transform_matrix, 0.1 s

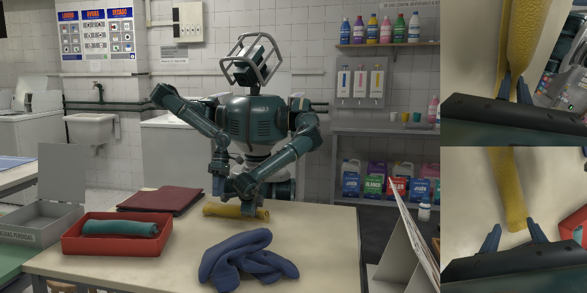R 388 -62 898, 33 -1 -94, 94 -2 33, 54. L 423 88 853, -69 -1 -73, -73 0 69, 14. Base. Camera 1731 385 1397, -93 -30 -22, -30 95 -2
right matrix: 0.017 0.942 0.335 0.388 1.000 -0.016 -0.006 -0.062 -0.001 0.335 -0.942 0.898; gripper: 0.054
left matrix: 0.004 -0.726 -0.688 0.423 -1.000 0.002 -0.008 0.088 0.007 0.688 -0.726 0.853; gripper: 0.014
base: 0.000 0.000 0.000

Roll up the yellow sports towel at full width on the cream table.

right matrix: 0.017 0.942 0.336 0.388 1.000 -0.016 -0.006 -0.062 0.000 0.336 -0.942 0.898
left matrix: 0.004 -0.730 -0.683 0.423 -1.000 -0.001 -0.005 0.089 0.003 0.684 -0.730 0.851; gripper: 0.008
